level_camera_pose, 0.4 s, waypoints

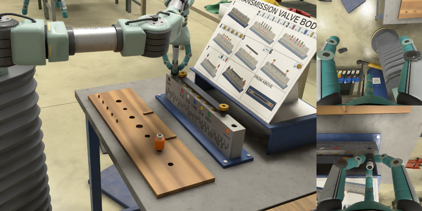R 77 513 1229, 0 100 0, 9 0 100, 21, tips 0 -17 145, 17 10 145, -16 9 145. L -369 364 1354, 0 100 0, 79 0 -61, 142, tips 0 82 147, 71 -41 147, -71 -41 147. Base. Camera 644, 2 48 88, 100 -4 0
R519628557500600500509500600021t500500500i500500500m500500500 L408591589500600500579500439142t500500500i500500500m500500500 B500500500

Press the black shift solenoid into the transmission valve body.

R519632557500600500509500600022t500528482i465481470m537479468 L407591589500600500579500439142
